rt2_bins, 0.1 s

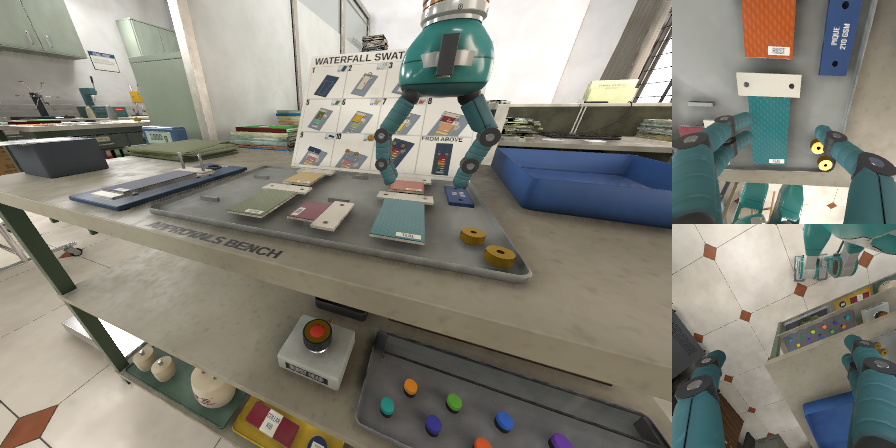R 286 -240 256, 0 -1 -100, 0 100 -1, 126, tips 0 -75 146, 12 74 147, -12 74 147. L 452 168 65, 0 0 -100, 38 -93 0, 68, tips 0 43 145, 12 -42 147, -12 -43 147. Base. Camera 161 61 138, 66 60 -45, 67 -74 0

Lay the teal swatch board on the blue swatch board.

0 128 128 128 128 128 128 0 128 128 128 128 128 128 128 128 128 127 132 123 128 128 128 122 128 125 128 128 130 128 128 129 128 128 128 128
